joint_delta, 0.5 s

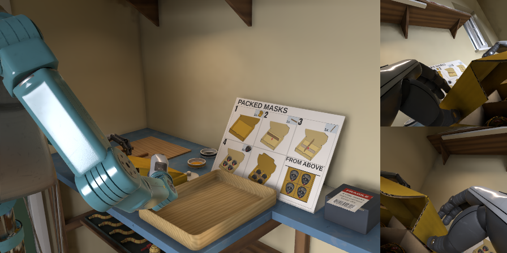R joints 17 38 -52 80 2 29 47, 439 -107 99, 36 70 -62, 56 36 74, 33, tips 16 23 125, 24 71 125, 7 71 125. L joints 25 35 -57 68 -2 38 56, 460 100 93, 27 -75 -60, -56 38 -73, 32, tips 17 -24 124, 24 -70 126, 6 -70 125. Torso joints 408. Base. Camera -192 -974 571, 64 71 -29, 73 -68 -3

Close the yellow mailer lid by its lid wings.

R439464564506493490398499t499500499i499499500m500501500 L449473554497500502396501t498501500i500501499 B500500500
